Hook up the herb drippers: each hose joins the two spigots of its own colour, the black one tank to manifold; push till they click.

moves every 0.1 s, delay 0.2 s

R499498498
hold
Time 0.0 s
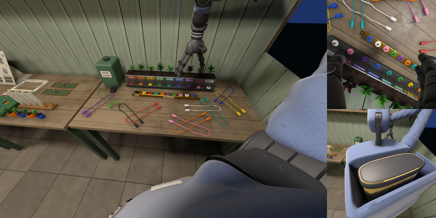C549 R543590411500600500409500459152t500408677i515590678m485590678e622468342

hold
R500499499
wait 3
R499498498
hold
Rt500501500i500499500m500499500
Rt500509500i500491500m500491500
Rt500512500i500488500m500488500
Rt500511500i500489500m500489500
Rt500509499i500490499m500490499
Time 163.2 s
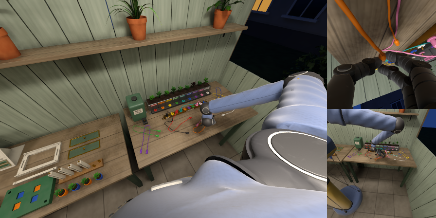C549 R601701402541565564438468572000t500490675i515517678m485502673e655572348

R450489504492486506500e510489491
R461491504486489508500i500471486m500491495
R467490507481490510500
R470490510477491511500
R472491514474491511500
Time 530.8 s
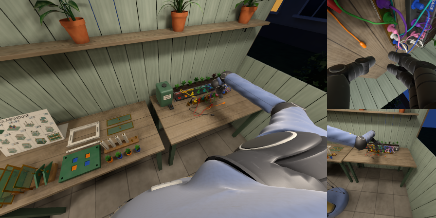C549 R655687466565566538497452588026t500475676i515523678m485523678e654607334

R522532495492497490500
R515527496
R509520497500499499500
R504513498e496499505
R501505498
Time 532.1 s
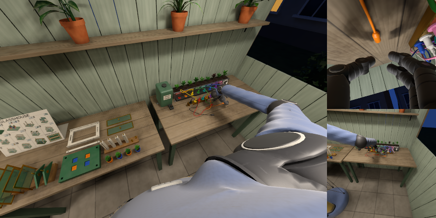C549 R669706464575557534484466593026t500475676i515523678m485523678e651607337

hold
R498500499
R498504499500501500500
R497509499500502500500
R496512500500503500500
R496515500
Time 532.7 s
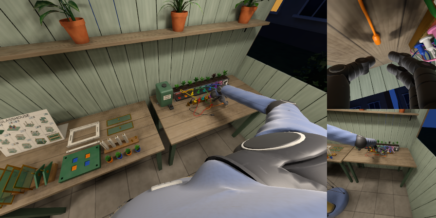C549 R668708464575557533485467593026t500475676i515523678m485523678e649609338

R497515500501502500500
R498513499
R499510498i500501500
R499507498500500500500t500505499i500497499m500496499
R499504498t500512496i500491497m500490497
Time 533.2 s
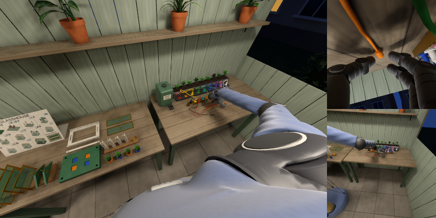C549 R667717465576557530488466593026t500475676i515523678m485523678e644614340

R499504499t500518493i500485495m500485495
Rt500524489i500480493m500480492
Rt500520490i500481493m500483493
Rt500517492i500480493
Rt500516492i500478492m500494498
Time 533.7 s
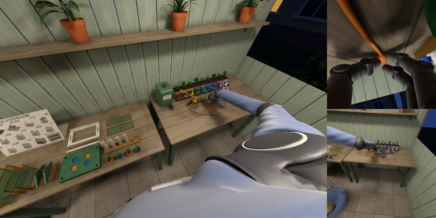C549 R667718465576557530488466593000t500490671i515517675m485506672e644615340

Ri500477492
Rt500517492m500494498
Ri500477491m500494498
R498501498i500477491
Rt500519491i500476491m500494498
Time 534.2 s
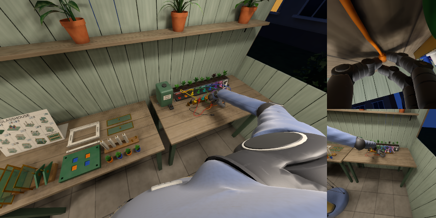C549 R667718466576557530488466593000t500490672i515517676m485502671e644615340

R498501498
R497501498i500475490m500493497
hold
R497501498t500519490i500473489m500492497
hold
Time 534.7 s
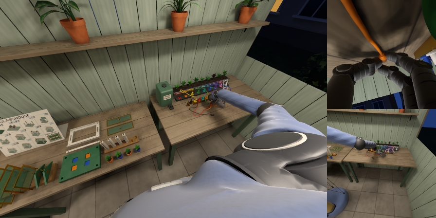C549 R667718465576557530488466593000t500490673i515517677m485501672e644615340

R497501498
R497500498
R497498498
R498494498t500520490i500472488m500492496
R499490498
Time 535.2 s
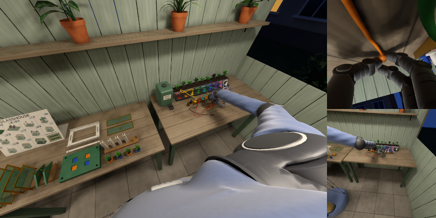C549 R666718465576557530488466593000t500490673i515517678m485501673e644615340

R499487498t500516493i500476490m500495498
R499488497t500511496i500480492m500499500
R499491498t500506498i500484494m500503502
R500494499m500503501
Ri500485494
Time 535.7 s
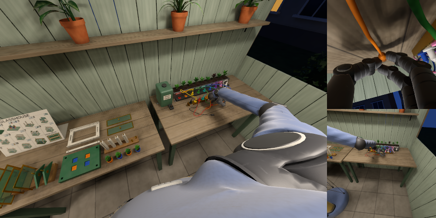C549 R666713465576557530488466593000t500489675i515517678m485502674e646613339

Rt500509497i500484494m500499500
R499498498
hold
R501494497
R504488497
